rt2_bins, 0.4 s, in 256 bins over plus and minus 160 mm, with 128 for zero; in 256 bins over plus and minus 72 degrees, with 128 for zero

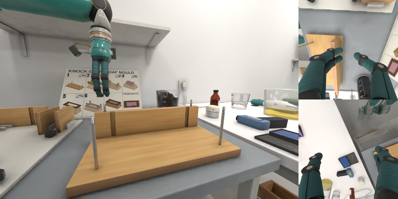R 317 -370 257, 0 -1 -100, 1 100 -1, 126, tips 0 -75 146, 12 74 147, -12 74 147. L 503 195 153, -1 0 -100, 93 36 -1, 27, tips 0 23 145, 12 -22 147, -12 -22 147. Base. Head 7 9. Camera 196 11 174, 98 11 -15, 12 -99 0

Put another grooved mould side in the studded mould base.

0 128 128 128 128 128 128 0 128 128 128 128 128 128 128 128 128 125 206 128 128 128 128 200 128 128 128 128 128 128 128 128 128 128 128 128 128 128
